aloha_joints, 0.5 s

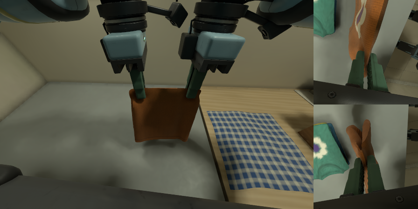R joints 144 23 -82 102 122 -100 -13, 407 -54 1086, -11 5 -99, -99 -12 10, 8. L joints 145 27 -81 106 123 -98 2, 392 64 1087, -11 -9 -99, -98 -12 12, 7. Torso joints 356. Base. Head 6 49. Camera 210 8 1254, 66 7 -75, 10 -99 0
[2.523, 0.466, -1.419, 1.848, 2.152, -1.703, 0.039, 0.07, 2.513, 0.408, -1.426, 1.772, 2.123, -1.744, -0.230, 0.07, 0.356, 0.000, 0.000, 0.000, 0.100, 0.851]

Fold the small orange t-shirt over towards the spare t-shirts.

[2.501, 0.457, -1.399, 1.845, 2.165, -1.730, -0.056, 0.07, 2.537, 0.432, -1.446, 1.819, 2.185, -1.705, -0.100, 0.07, 0.355, 0.000, 0.000, 0.000, 0.101, 0.851]
